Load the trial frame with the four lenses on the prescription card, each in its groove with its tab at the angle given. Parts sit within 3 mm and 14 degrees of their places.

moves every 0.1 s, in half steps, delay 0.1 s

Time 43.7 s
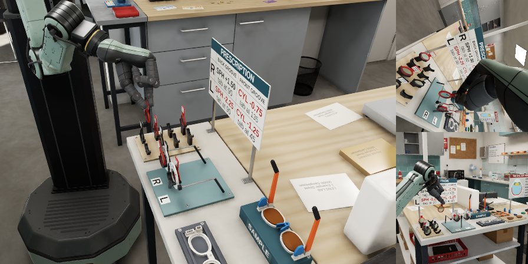C534 R471607436532581452593481531000t520543649i523560650m508553578r487550569e383617509

R534472421526500512500
R538486418524500511500
R535496422523500509500
R532502427521500508500
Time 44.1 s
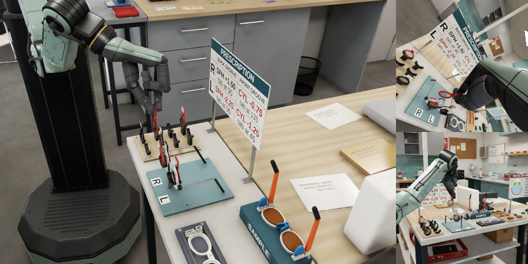C534 R478603420525592469595483527000t520543649i523561650m508553578r487550569e396604487

R529506434518500506500
R528508439516502505500
R527510440515502506500
R524514443512500504500
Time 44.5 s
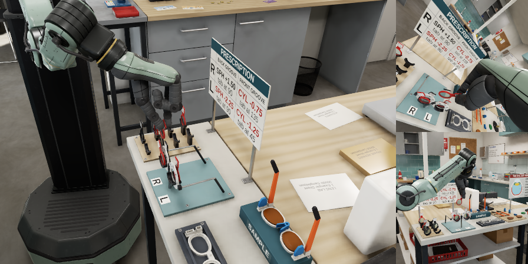C534 R485604405519597485596485524000t520543649i523561650m508553578r487550569e405586469

R522522449510500503500
R519528457509500504500
R514534468508500503500
R509536477506502502500
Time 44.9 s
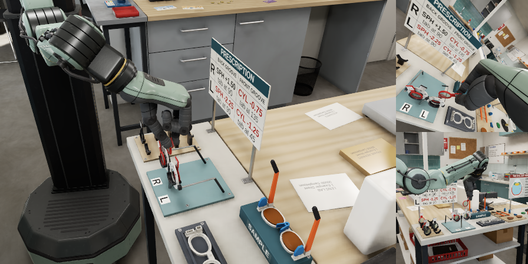C534 R489609396516599493596486523000t520543649i523561650m508553578r487550569e408575461

R507532488
R504522495502500501500
R500510500500500500500
hold
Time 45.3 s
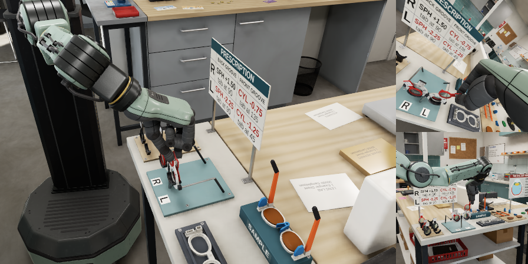C534 R490614394514599496597487523000t520543649i523561650m508553578r487550569e410569458

hold
hold
R502508501
R500516503499500502500
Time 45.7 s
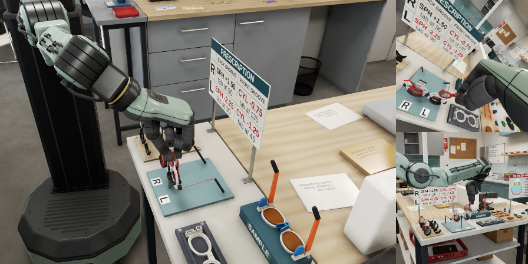C534 R490615394515599495597487522000t520543649i523561650m508553578r487550569e410570459

R501526506495502504500
R501532506494502505500
R501534506
R500530503497500500500
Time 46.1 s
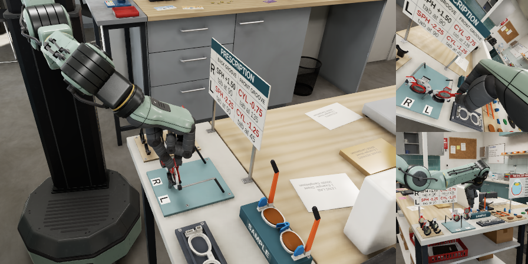C534 R490621395512599492597490522000t520543649i523561650m508553578r487550569e410573461

R500526500
R500522500
R500516500
R500514500
